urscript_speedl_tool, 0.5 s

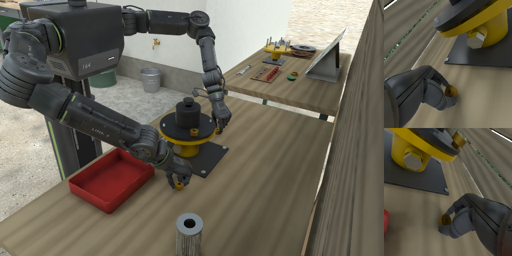R -15 554 602, 1 100 0, 94 -1 34, 12, tips 13 22 104, 13 55 105, 6 37 53, -8 36 47, -18 35 42. L 125 555 923, 0 100 0, -42 0 91, 12, tips 13 -23 104, 12 -57 105, 6 -38 52, -9 -36 47, -18 -35 43. Base. Camera 572, 2 51 86, 100 -4 0

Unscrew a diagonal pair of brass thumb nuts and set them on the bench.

speedl(in_tool([0.000, 0.001, -0.020, 0.00, 0.00, 0.02]), a=5) # right
rq_move(199) # right
set_thumb([-0.002, -0.023, 0.004]) # right
set_index([-0.001, 0.026, 0.006]) # right
set_middle([0.000, 0.000, 0.000]) # right
set_ring([0.000, 0.000, 0.000]) # right
set_little([0.000, 0.000, 0.000]) # right
speedl(in_tool([0.001, 0.001, -0.021, 0.00, 0.00, 0.00]), a=5) # left
rq_move(198) # left
set_thumb([-0.001, 0.026, 0.004]) # left
set_index([-0.003, -0.024, 0.004]) # left
set_middle([0.000, 0.000, 0.000]) # left
set_ring([0.000, 0.000, 0.000]) # left
set_little([0.000, 0.000, 0.000]) # left
set_base([0.000, 0.000, 0.000])
